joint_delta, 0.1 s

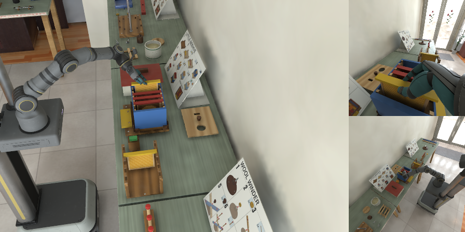R joints -15 52 28 67 100 -78 -12, 632 160 213, 68 -1 -73, -2 -100 0, 8, tips 13 24 104, 13 52 106, 6 37 54. Torso joints 584. Base. Camera 552 -1316 1350, 12 72 -69, 99 -16 0

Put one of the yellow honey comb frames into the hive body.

R495533490508485519538492t501506498i501494498m500500500
